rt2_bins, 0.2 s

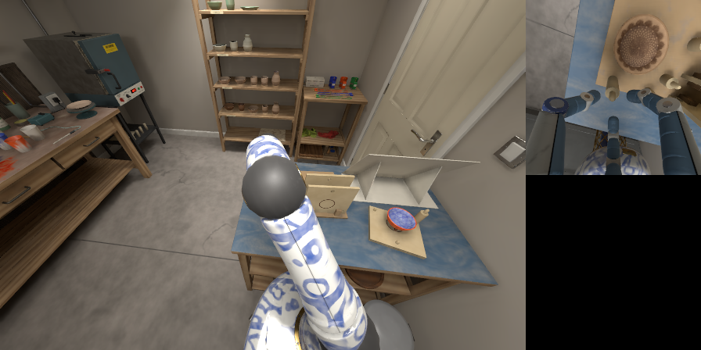R 490 203 132, 0 0 -100, -17 -99 0, 45, tips 0 -30 147, 26 15 146, -27 16 147. Base. Camera 20 161 721, 70 9 -71, 12 -99 0

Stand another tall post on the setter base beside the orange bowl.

0 128 128 112 128 128 128 174 128 128 128 128 128 128 128 128 128 128 128 128
